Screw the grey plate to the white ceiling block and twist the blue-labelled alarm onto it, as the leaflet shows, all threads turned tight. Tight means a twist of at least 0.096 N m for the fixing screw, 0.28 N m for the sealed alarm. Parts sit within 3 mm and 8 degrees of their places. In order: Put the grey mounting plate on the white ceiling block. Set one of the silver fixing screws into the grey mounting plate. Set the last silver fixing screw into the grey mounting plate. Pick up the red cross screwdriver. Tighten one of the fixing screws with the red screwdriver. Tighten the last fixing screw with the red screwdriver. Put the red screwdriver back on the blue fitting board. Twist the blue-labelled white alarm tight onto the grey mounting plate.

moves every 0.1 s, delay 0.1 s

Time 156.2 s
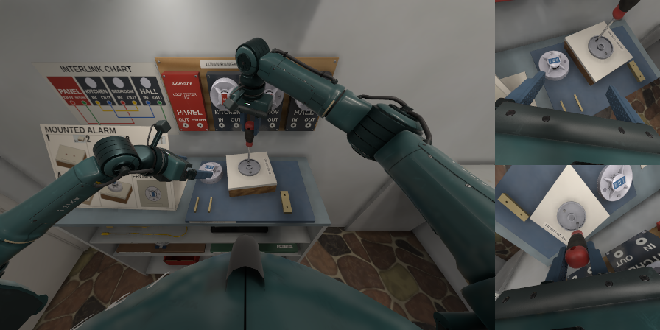C545 R504576365499599516411491545032e562542311 L463591339542571557581499442105e384578264 E499545

R500503501500519504500
R500503501500520504500
R500503501500520504500e502502500
R500503500501519504500
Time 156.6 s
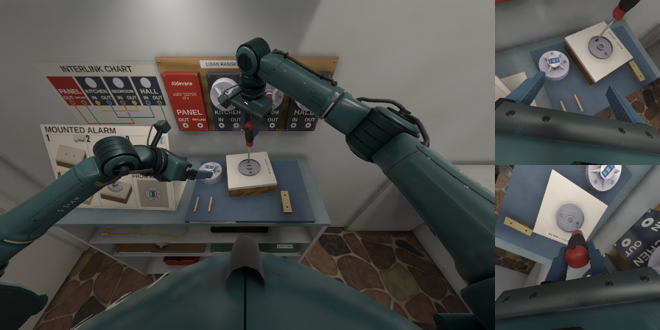C545 R505576365498599516428488568032e562544311 L463591339542571557581499442105e384578264 E499545

R500503500501519504500
R499503501500520504500
R499503502500520504500
R499503501500519504500
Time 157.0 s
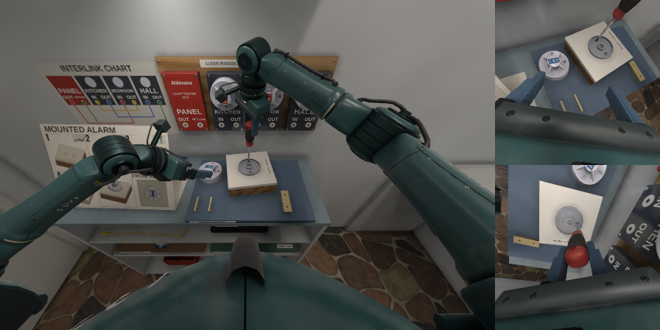C545 R505576364498599516451485586032e562544311 L463590339542571557581499442105e384577264 E499545

R500503501500519504500
R499503501500520504500
R499503501500520504500
R499503501501519504500
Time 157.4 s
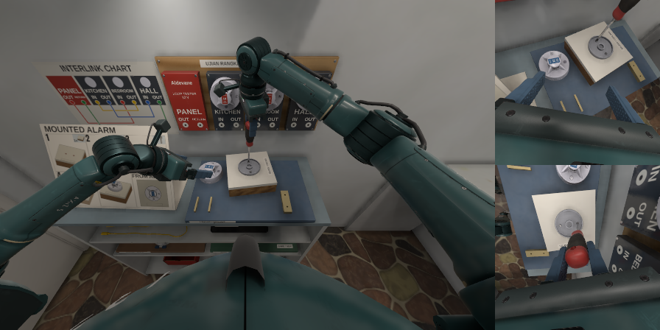C545 R505576364498599515478484596032e561545311 L463590339542571557581499442105e384577264 E499545

R499503501501519504500e502502500
R500503501500520504500
R500503501500520503500
R500500500500494499500
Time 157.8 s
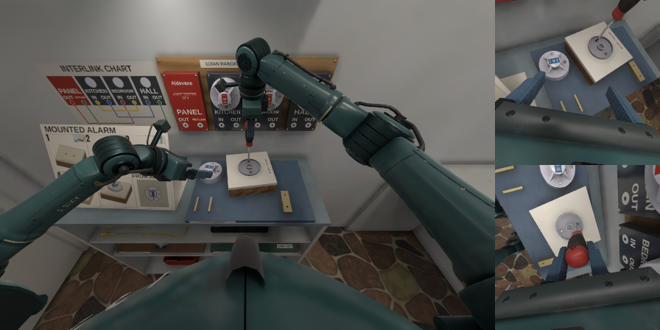C545 R504576364498599516505484599032e561546311 L463591339542571557581499442105e384577264 E499545

hold
hold
hold
hold
R500495499500498499500
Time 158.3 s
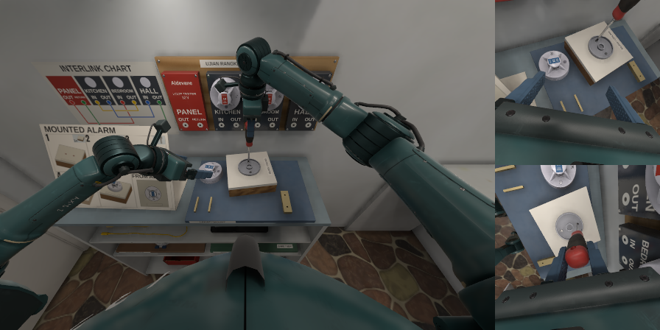C545 R504576364498599516500484599032e561546311 L463591339542571557581499442105e384577264 E499545

R500491499500496499500
R501489498501492498500
R503489496503487497500
R507490495506480495500
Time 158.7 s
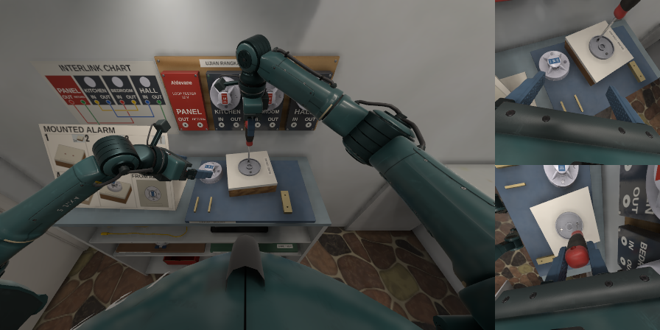C545 R505575363498599515494485599032e561545311 L463591339542571557581499442105e384577263 E499545

R512491493509472493500
R517492490512464490500e531497497
R520499485512459487500e536497495
R521503484512458484500
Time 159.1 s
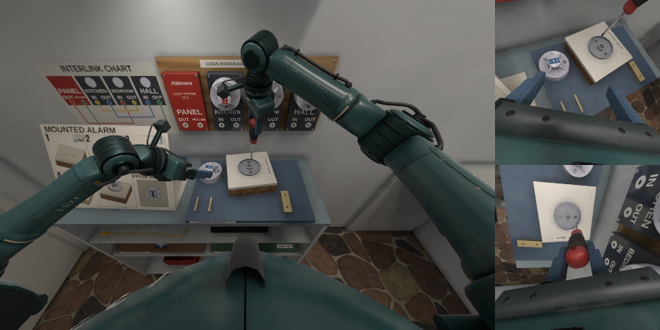C545 R509572361500596527453476585032e570544310 L463591339542571557581499442105e384577264 E499545

R521505484512458483500
R520507484511459481500
R520508485512460479500
R519509486512462477500
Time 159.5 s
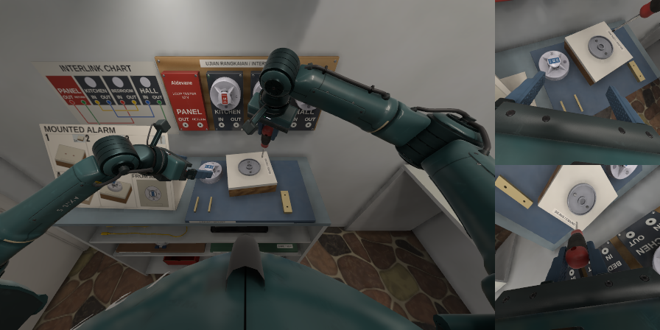C545 R518573354501589545408483535032e586544306 L463591339542571557581499442105e384577264 E499545

R519510485512463474500e528492487
R519511486512464473500e526492486
R519512487512465472500e525494485
R518513487511467470500e520493487
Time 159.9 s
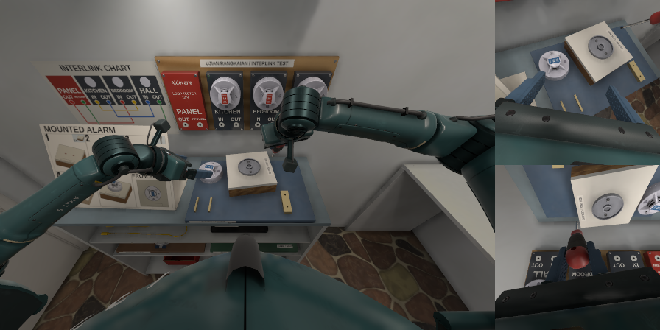C545 R527577347502578563404519480032e599542300 L463591339542571557581499442105e384577264 E499545

R518514487511469468500
R517514489512471466500
R517515489512472465500
R517516490511474463500e509495493 Le500500499
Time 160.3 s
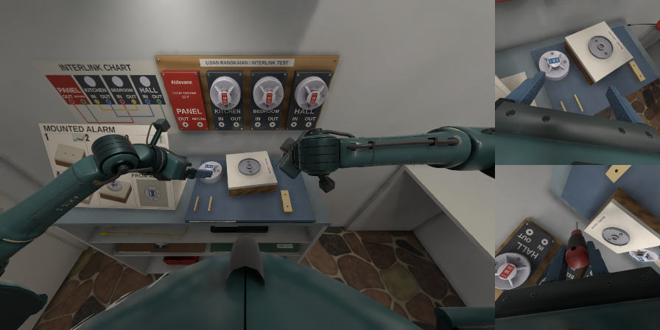C545 R534583342504564577443565449032e607540294 L463590339542571557581499442105e384577264 E499545

R517517490511475462500e505495496
R516519492512477461500e501499499 Le500500499
R515522493512479460500e500510499 L500500500
R514525493511481459500e503527495
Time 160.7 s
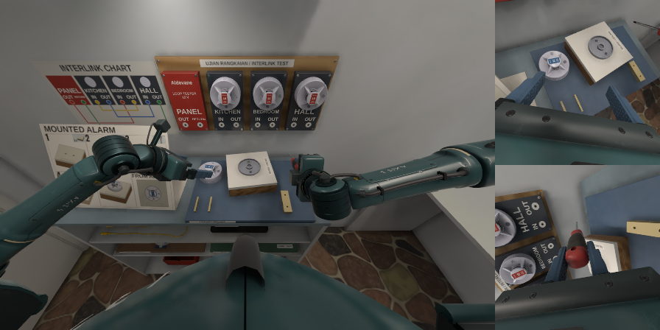C545 R542591338504547588509588453032e610539292 L463591339542571557581499442105e384578264 E499545

R514527494511484459500e509539488
R514531495512486457500e508544485
R513534496512487457500e505544482
R511537497512489457500e502543481
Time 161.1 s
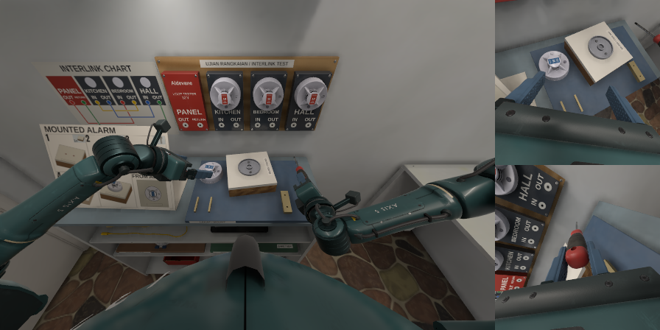C545 R548604335505529596570567476032e612554288 L463591339542571557581499442105e384578264 E499545

R509538497511491459500e498540482
R507537497509494465500e495534485
R505533498507495473500e492525491
R503525499505497483500e492516497
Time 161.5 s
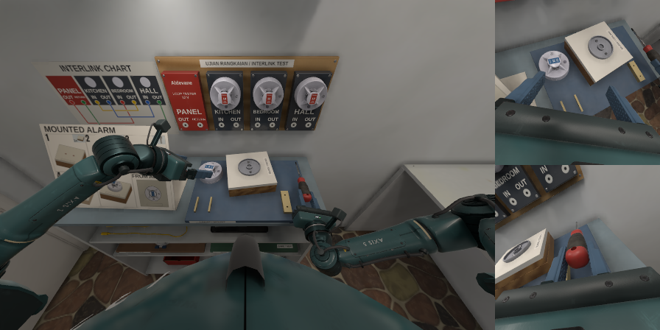C545 R552620334504510599598517494032e611571281 L463590339542571557581499442105e384578264 E499545

R502518499502498492500e495512496
R501510500501500497500e499509494
R501505500e501506494
R500502500500500500500e501503497
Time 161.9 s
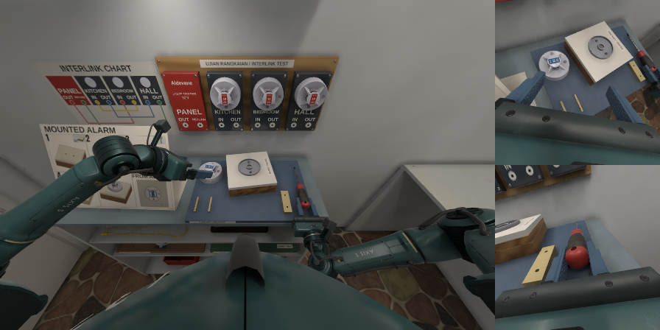C545 R553629333503505600600500497032e609577278 L463591339542571557581499442105e384578264 E499545

hold
hold
hold
R500499500500500500514 L500501501501504501505
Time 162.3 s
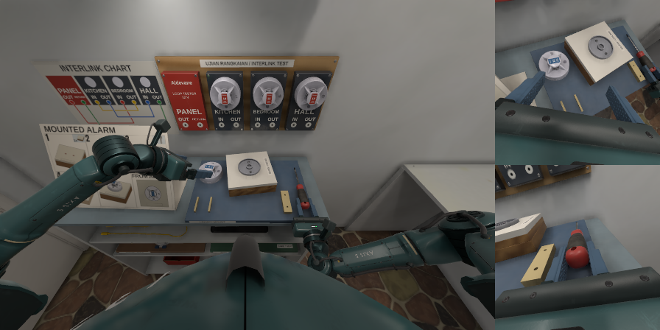C545 R553629333503505600600500497032e609578278 L463590339542571557581499442105e384578264 E499545

L501502502502508503500
R500500500 L502504504503514506500
L502507506504520508500
L502509508504526509500
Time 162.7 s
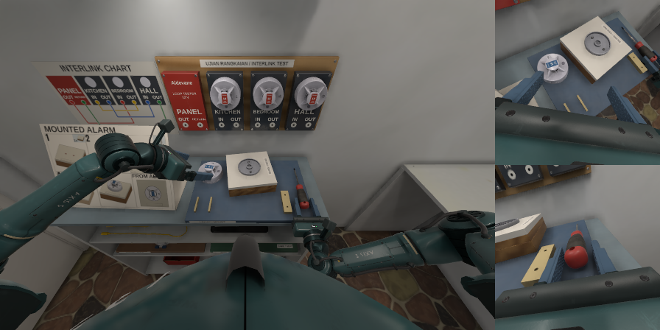C545 R553629334503505600600500497046e609577278 L463592340546572553571507429110e384577265 E499545

L502509508505530510500
R500499499 L502509508506531511500
R500497497 L502510508506532512500
R500495494 L501510508506532512500
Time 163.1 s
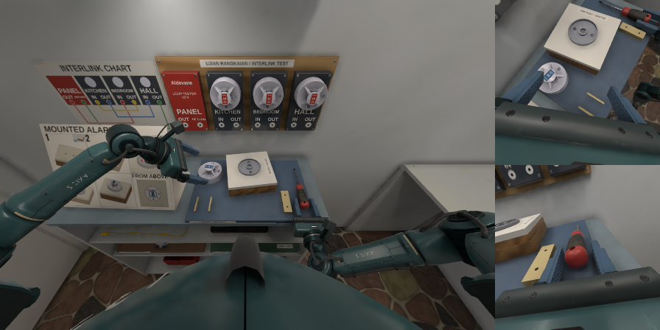C545 R553629333503505600600500497046e609577278 L464596344554576536532521408110e385574269 E499545

R500493492 L501510508507532512500
R500492490 L500510508507531511500
R500491489498500500500 L500510508506531511500
R500491489496500500500 L500510509506531512500
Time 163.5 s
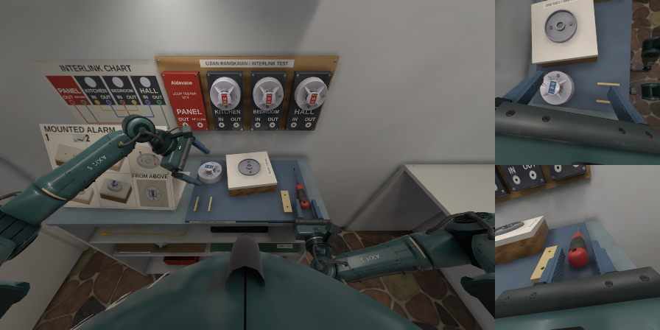C545 R553625329503506600600500498046e611577276 L464600347553583518482531407110e391573278 E499545

R500490490494500500500 L499510509506531512500
R499489490492500500500 L498510509506531512500
R499489491491500500500 L498510509506531512500
R500490491491500500500 L499510510507531512500
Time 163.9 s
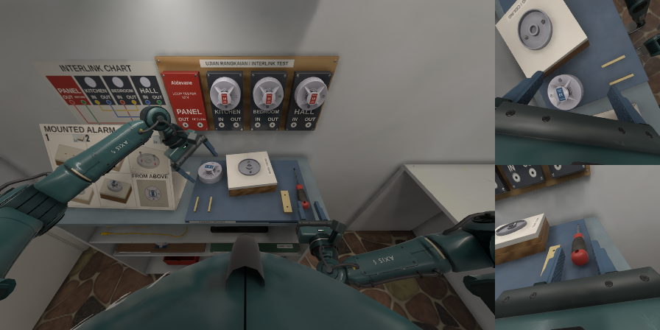C545 R553621325503516599600500497046e615573275 L464605351541591503436531429110e399570288 E499545

R500490490491500501500 L498510510507531511500
R500489490490500501500 L498510510506531511500
R500489490490500500500 L498510511506531512500
R500489491491500500500 L498510512506531512500
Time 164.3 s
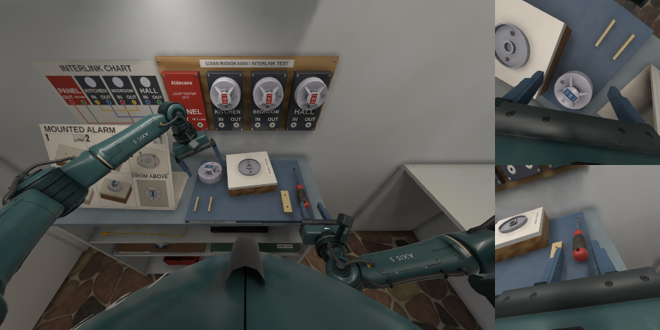C545 R553616320502531595600500498046e619568272 L463609356524597496407522470110e407566296 E499545

R500490490491500500500 L497509512506530511500
R499491491492500500500 L498508511506528510500
R500493493493500500500e504490500 L498507509505523509500
R500494495495500500500 L499505506503516506500
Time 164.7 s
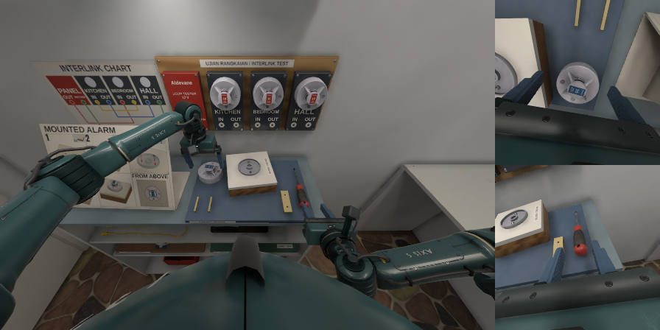C545 R553612316502543590600500498046e622564271 L462613361506600497401506514110e414562301 E499545

R500496497497500500500 L500502504502510504500
R500498499498500500500 L499501502502505502500
L500501501
L500501500500500500500
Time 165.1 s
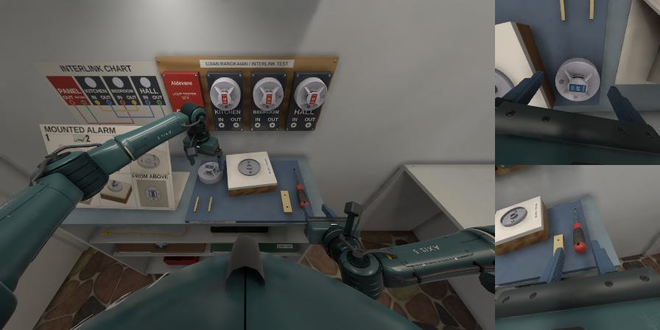C545 R553611315502547588600500498046e623562271 L462614362501600500404501527110e417561302 E499545

hold
L500501500
L500505503500502500500
L500510506500504500500
L501518509500506500500
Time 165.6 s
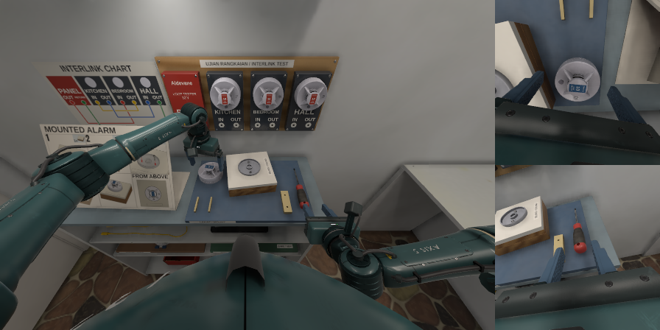C545 R553611315502547588600500498046e623561271 L462615363501600500404501528110e417561302 E499545

L501525512500506500500
L501526510500505500500
L500522506
L500516503
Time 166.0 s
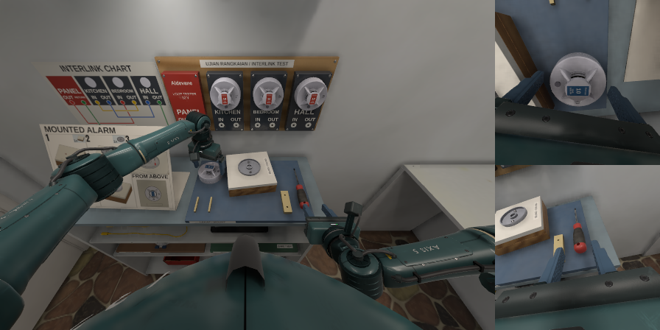C545 R553611315502547588600500498046e623561271 L462625367500600499407501536110e423564303 E499545

L500510501
L500504500500501500500
hold
L500500500
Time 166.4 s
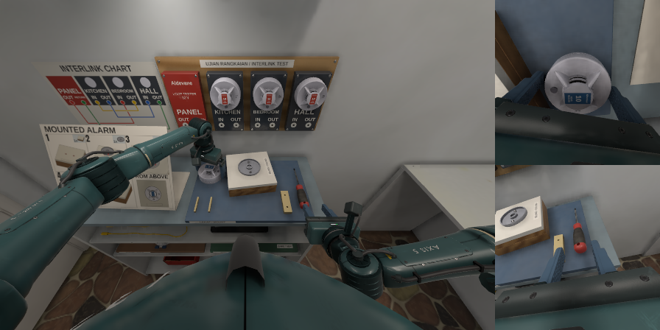C545 R553611315502547588600500498046e623562271 L462630368500600499407501537110e425566303 E499545

L500500500500500500480
hold
hold
hold
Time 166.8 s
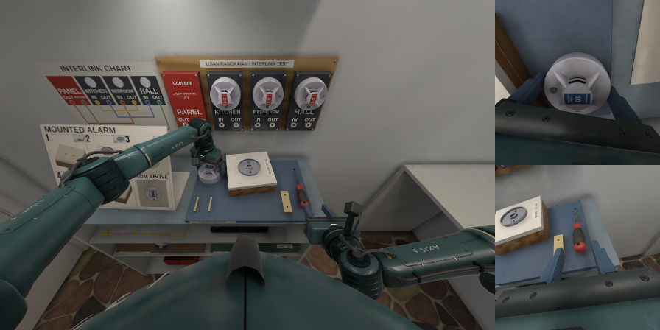C545 R553611315502547588600500498046e623562271 L462630368500600499407501537100e425566303 E499545

hold
hold
L500496500500499500500
L500491498500497500500
L500483494500492500500
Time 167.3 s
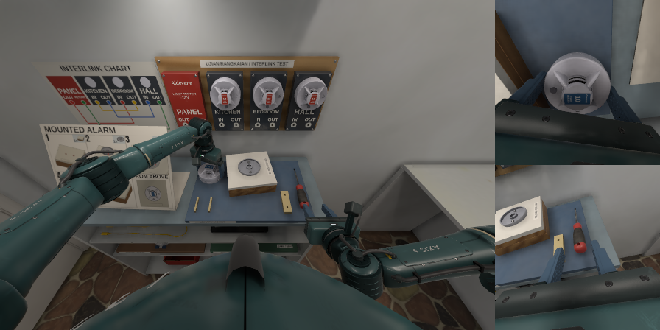C545 R553611315502547588600500498046e623561271 L462629367500600499407500536099e425565303 E499545

R500500499 L501475489500485500500
L501467483500476501500e482497495
L504465480500470501500
L512470483500465500500
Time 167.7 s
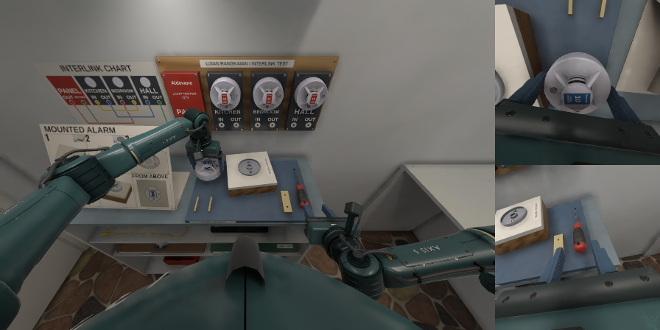C545 R553611315502547588600500498046e623561271 L463617362500600500400500509099e419563302 E499545

L520478489499462500500
L531487496499460500500
L538495503500460500500
L542499507500460500500
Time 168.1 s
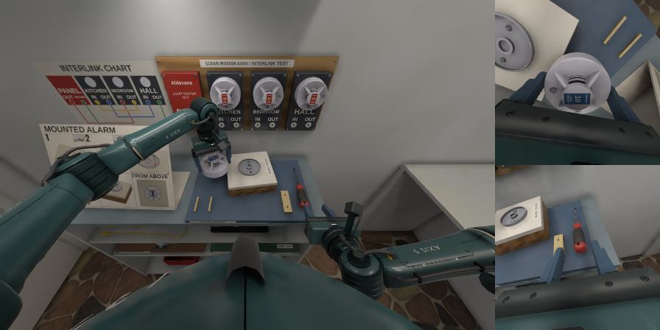C545 R553611315502547588600500498046e623561271 L473609358500600499411500453099e421563303 E499545

L543500509500460500500
L543501510501460501500
L542502509501461501500
L536502507501467500500
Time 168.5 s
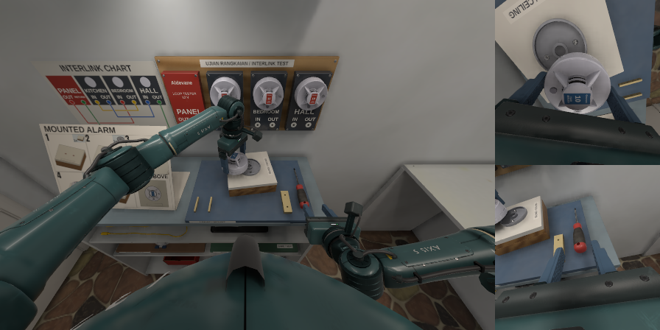C545 R553611315502547588600500498046e623561271 L492610362500600499454499411099e439562307 E499545

L529502506500473500500
L520502504500482500500
L512502502501490500500
L504501501501495500500
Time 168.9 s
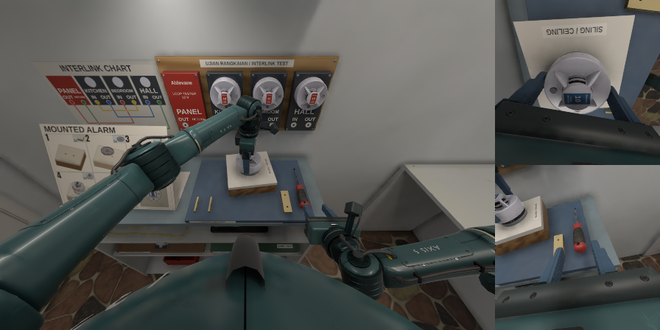C545 R553611315502547588600500498046e623561271 L503611364500600499488499401099e454559307 E499545

hold
L500500500
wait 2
L500501500
L501502501
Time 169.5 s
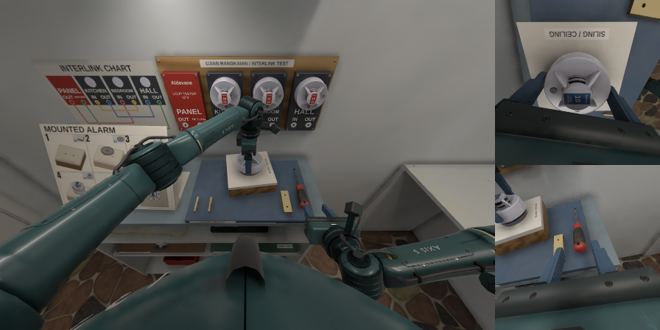C545 R553611315502547588600500498046e623561271 L503611364500600500490500400099e455559307 E499545

L501503501500501500500
L501504501
L500504500
L500504500
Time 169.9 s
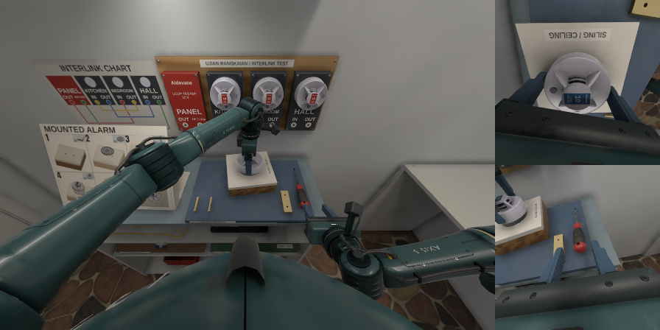C545 R553611315502547588600500498046e623561271 L504612365500600500490500401099e456559307 E499545

L500504500
L500503500
L500500500
hold
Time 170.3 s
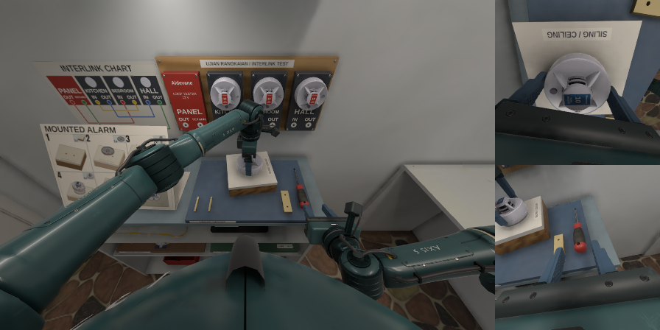C545 R553611315502547588600500498046e623562271 L504614365500600500490500401099e456560307 E499545

hold
hold
hold
hold
L500500500499514499500
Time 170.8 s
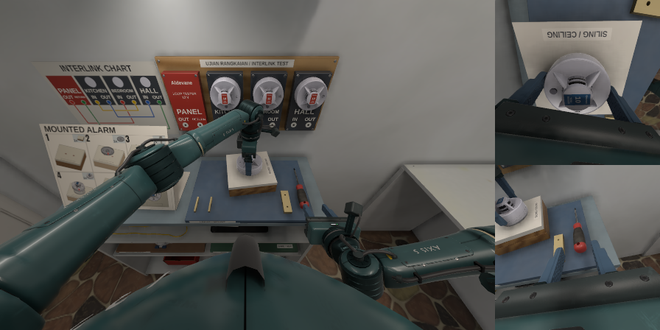C545 R553611315502547588600500498046e623562271 L504614364500600500490500401099e455560307 E499545

L500500500499528499500
L500500500500538500500
L500500500500544500500
L500500501500546500500
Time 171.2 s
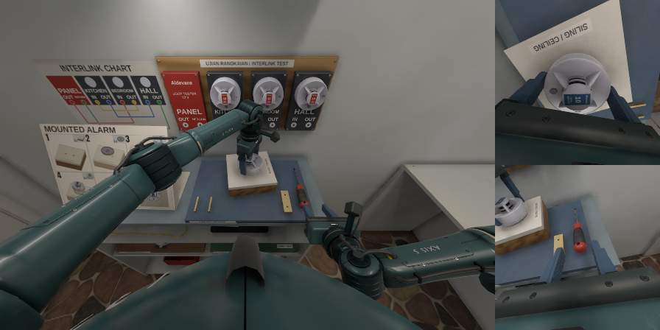C545 R553611315502547588600500498046e623562271 L504614364500600500447500415099e455560307 E499545

L500500501500545500500
L500500501500544500500
L501500501500542500500
L501500501500534500500
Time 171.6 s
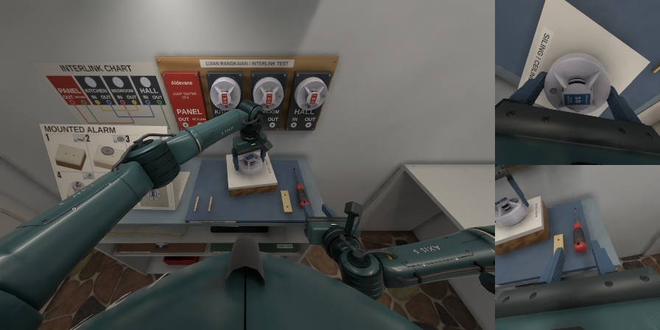C545 R553611315502547588600500498046e623562271 L503614364500600500406500466099e454558308 E499545

L501500501500526499500
L501500501500519499500
L501500501501514500500
L501500501501510499500
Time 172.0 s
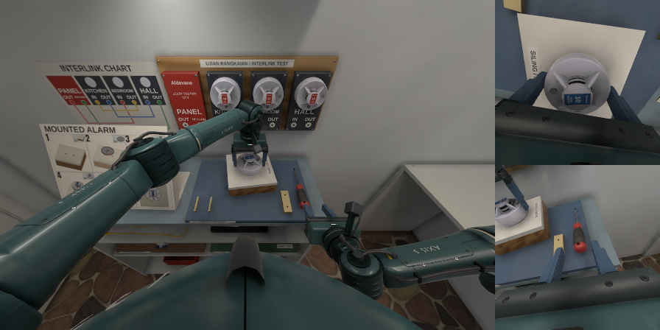C545 R553611315502547588600500498046e623562271 L503614364500600499400500500099e454557308 E499545

L501500501501507499500
L502500501500505499500
hold
L502500501501503499500
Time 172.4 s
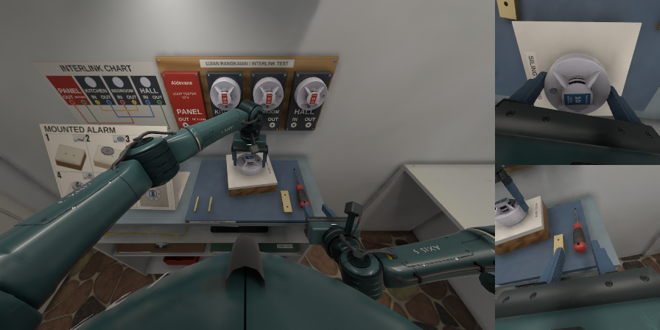C545 R553611315502547588600500498046e623562271 L503614364500600499400500509099e454557308 E499545

hold
L501500501500502499500
L501500501500502499500
L502500501501503499500
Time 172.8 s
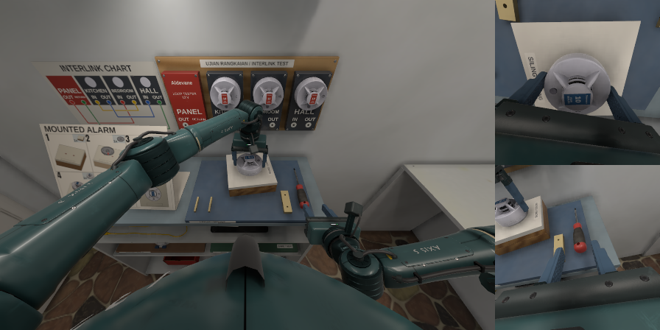C545 R553611315502547588600500498046e623562271 L503614364500600499401500511099e454557308 E499545

hold
L500500500500500500500
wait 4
L500500500500500500511
hold
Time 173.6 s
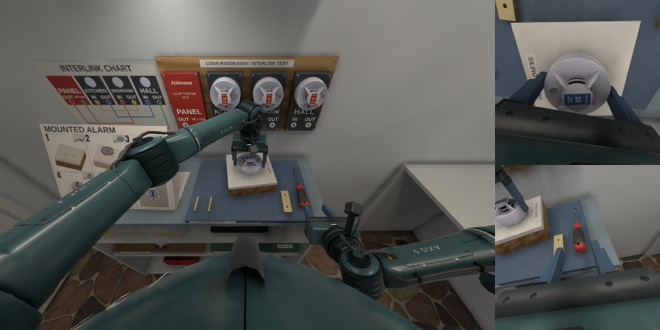C545 R553611315502547588600500498046e623562271 L503614364500600499401500511099e454557308 E499545

hold
hold
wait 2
L500499500
L500495500
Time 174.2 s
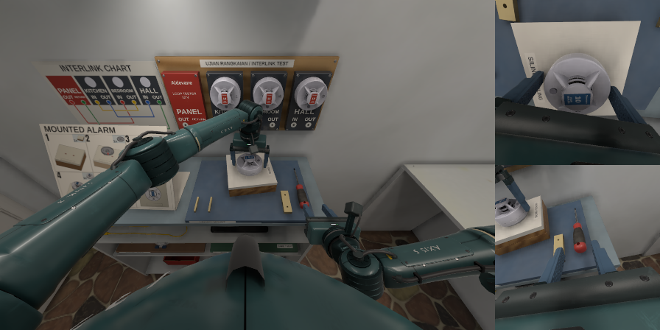C545 R553611315502547588600500498046e623562271 L503614364500600499401500511110e454557308 E499545

L500489500
L499483499
L499478498502500499500
L496475495506500496500
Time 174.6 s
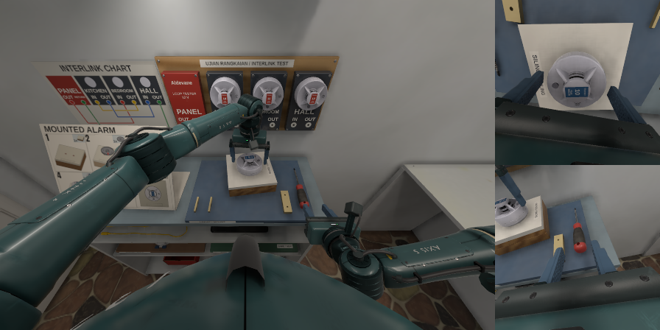C545 R553611315502547588600500498046e623561271 L503608364500600500401500511110e453555309 E499545

L492475491509500493500
L489479487512500490500
L488481483515500488500
L486481481518500487500
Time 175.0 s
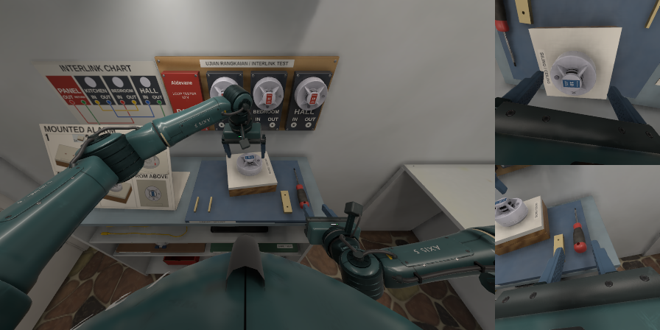C545 R553611315502547588600500498046e623561271 L499598359512598516401510511110e436555309 E499545

L485480478520500486500
L486481478519500486500e449515475
L488483481516500487500
L491487486512500490500
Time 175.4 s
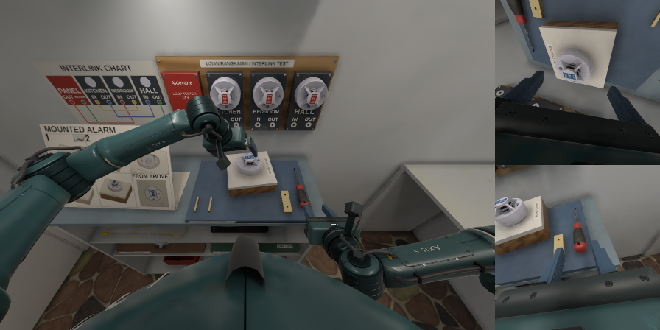C545 R553611315502547588600500498046e623561271 L493589350530585543405526516110e411560300 E499545

L494491491508501494500
L497495495505501497500
hold
hold
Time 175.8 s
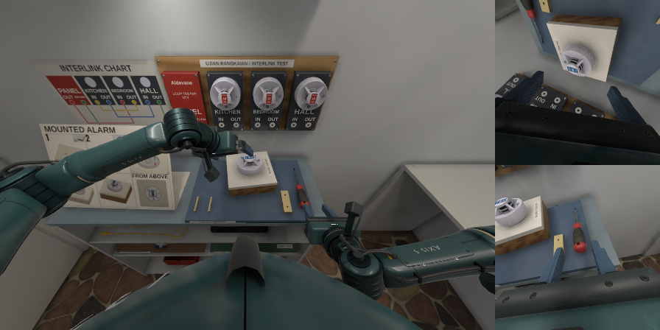C545 R553611315502547588600500498046e623561271 L491586347538577552407532520110e402563294 E499545

hold
L500500500
hold
hold
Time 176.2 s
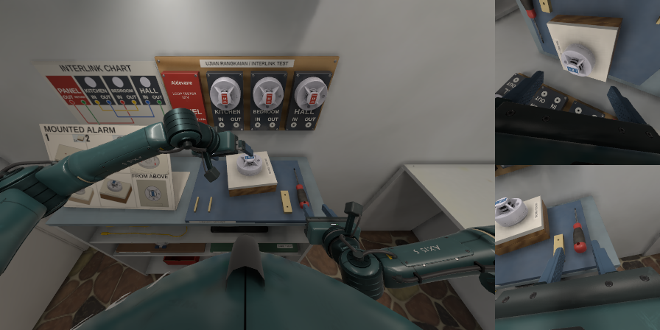C545 R553611315502547588600500498046e623561271 L491586347537577552407532520110e402563294 E499545

hold
hold
hold
hold
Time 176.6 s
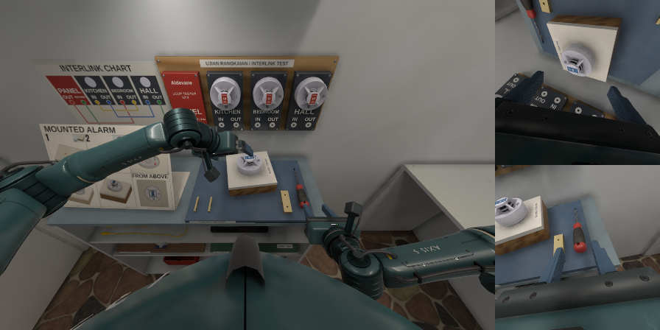C545 R553611315502547588600500498046e623561271 L491586347537577552407531520110e402563294 E499545

done
